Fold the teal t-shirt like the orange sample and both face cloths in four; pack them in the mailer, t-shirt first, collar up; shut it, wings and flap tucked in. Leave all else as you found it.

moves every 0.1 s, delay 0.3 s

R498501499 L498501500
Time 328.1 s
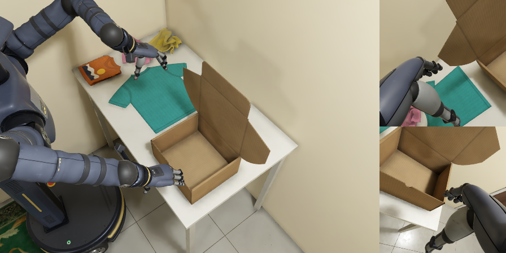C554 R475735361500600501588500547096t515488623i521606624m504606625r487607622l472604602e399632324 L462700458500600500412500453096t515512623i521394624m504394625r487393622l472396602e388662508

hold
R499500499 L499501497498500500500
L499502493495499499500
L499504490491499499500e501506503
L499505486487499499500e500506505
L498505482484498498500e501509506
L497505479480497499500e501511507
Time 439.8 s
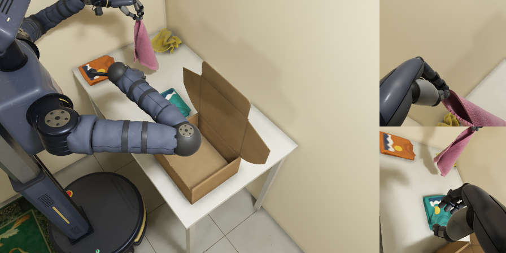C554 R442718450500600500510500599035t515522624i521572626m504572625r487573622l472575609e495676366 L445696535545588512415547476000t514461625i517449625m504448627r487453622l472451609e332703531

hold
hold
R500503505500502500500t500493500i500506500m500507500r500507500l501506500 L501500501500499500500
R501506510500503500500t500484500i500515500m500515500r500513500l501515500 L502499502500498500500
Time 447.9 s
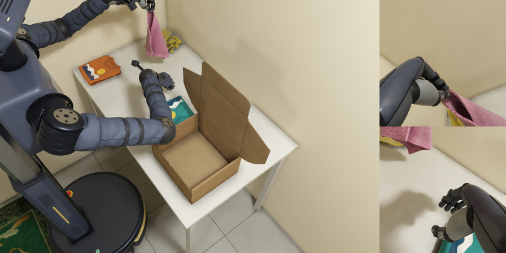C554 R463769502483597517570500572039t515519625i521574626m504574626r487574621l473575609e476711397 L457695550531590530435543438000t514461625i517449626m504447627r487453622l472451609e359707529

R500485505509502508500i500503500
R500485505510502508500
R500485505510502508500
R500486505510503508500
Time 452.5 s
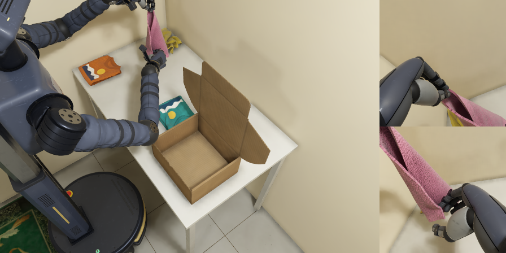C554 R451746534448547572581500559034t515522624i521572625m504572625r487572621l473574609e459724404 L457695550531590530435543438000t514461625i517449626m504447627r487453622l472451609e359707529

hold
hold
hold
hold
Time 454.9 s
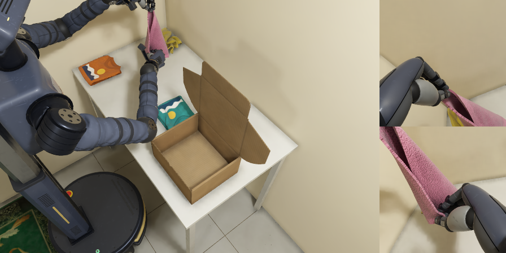C554 R450747536448547572581500559000t515539626i521555626m503550627r487548622l472550609e458723407 L457695550531590530435543438000t514461625i517449626m504447627r487453622l472451609e359707529

Rt502526490i499489495m501493496
Rt503529488i499486494m501492496
hold
hold
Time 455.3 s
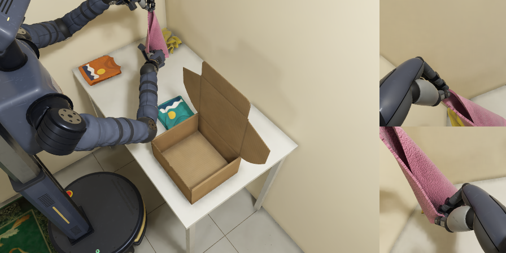C554 R450747536448547572581500559000t515538626i521553626m504549626r487547622l472549609e458723407 L457695550531590530435543438000t514461625i517449626m504447627r487453622l472451609e359707529

hold
R501500500
hold
hold
R500500500
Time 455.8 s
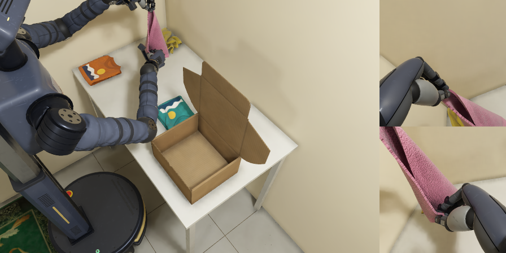C554 R450747536448547572581500559000t516540625i523553626m504549626r487547622l472549609e458723407 L457695550531590530435543438000t514461625i517449626m504447627r487453622l472451609e359707529

hold
R501499501e504496501
Re506495501
R501500500
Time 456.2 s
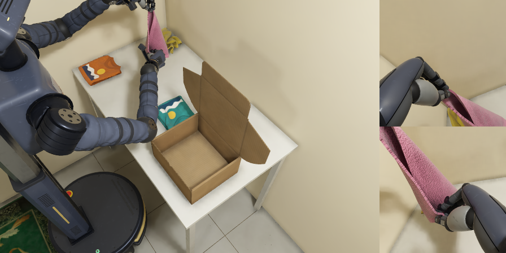C554 R450747536448547572581500559000t516540625i523553626m504549626r487547622l472549609e458723407 L457695550531590530435543438000t514461625i517449626m504447627r487453622l472451609e359707529

Re503497500
R500500500
hold
hold
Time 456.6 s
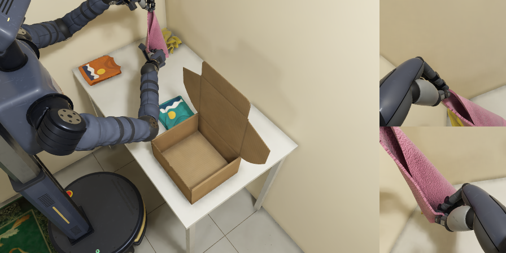C554 R451747537448547572581500559000t516540625i523553626m504549626r487547622l472549609e459722408 L457695550531590530435543438000t514461625i517449626m504447627r487453622l472451609e359707529

hold
hold
hold
hold
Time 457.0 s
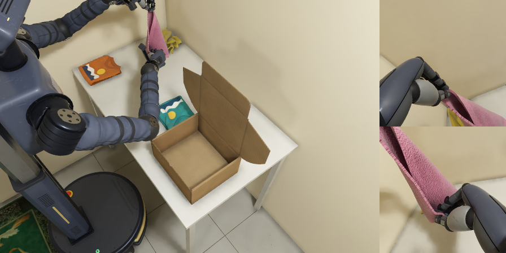C554 R451747537448547572581500559000t516540625i523553626m504549626r487547622l472549609e460721408 L457695550531590530435543438000t514461625i517449626m504447627r487453622l472451609e359707529

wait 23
R501500496499500499500 L499501500499499501500
R501499492499500498500 L498502500
R502499489498500498500 L499503499
R501498489498500498500 L498503499499499501500
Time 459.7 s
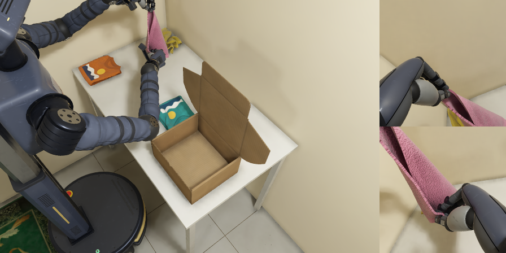C554 R451747537448547572581500559000t516540625i523553626m504549626r487547622l472549609e460721408 L457695550531590530435543438000t514461625i517449626m504447627r487453622l472451609e359707529

R502498488498499498500t502526489 L498503499
R502497486498499498500 L498504500499499501500
R503496485498499497500 L497505500499499501500
R504496484497500497500 L497505500498499502500
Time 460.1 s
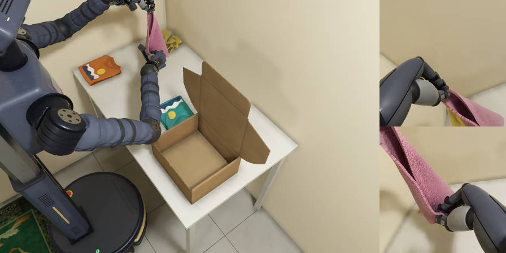C554 R451746533449550571581500559000t516540625i523553626m504549626r487547622l472549609e462722404 L457696550530591529435542437000t514461625i517449626m504447627r487453622l472451609e359707529

R505494483497500497500e514495486 L497504499
R505492482497499497500 L497504500499499501500
R506492482497499497500 L497505500499499502500
R507490482497499496500 L497505500498499502500
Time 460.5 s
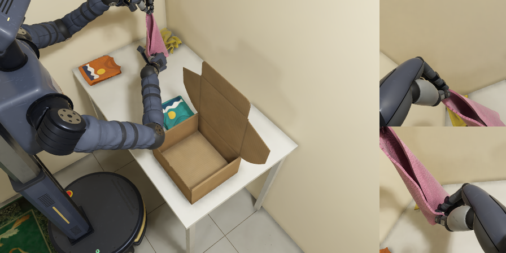C554 R453745526451555568581498559000t516540625i523553626m504549626r487547622l472549609e466722399 L455698550527592527435539434000t514461625i517449626m504447627r487453622l472451609e359708529

R509489482497499496500 L496505500498498502500
R510487482497499497500 L496506500
R511486483497499497500 L497506499499499501500
R511485484497499496500 L497505500498499501500
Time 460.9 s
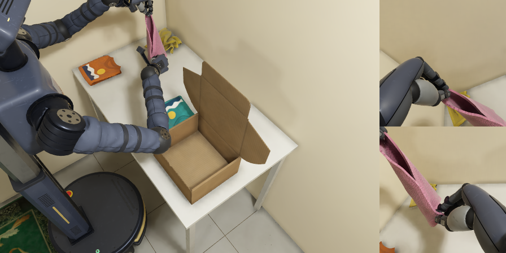C554 R456742518454560565580497560000t516540625i523553626m504549626r487547622l472549609e472719393 L454700550525593526435536433000t514461625i517449626m504448627r487453622l472451609e358708529

R512483486496499496500e516481491 L496505500498499502500
R513482488496499497500e516479493 L496506500498499502500
R514482490497499497500e514480494 L496506500498498502500
R514482491497499496500 L497506500
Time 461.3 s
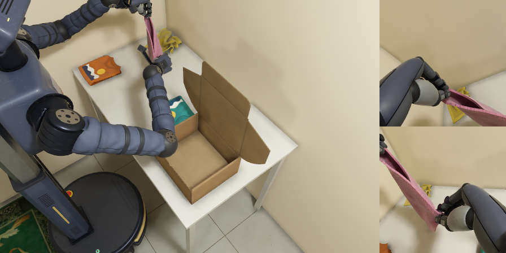C554 R461736511457565562579495561000t516541625i523553626m504549626r487547622l472549609e478714387 L452703550523594524436533431000t515461625i517449626m504448627r487453622l472451609e358709529

R513481493497499496500 L497505500498499501500
R513482495497499497500 L497505500498499502500
R513482498497499497500 L496505500499499502500
R512483499497499497500 L497505500499499502500
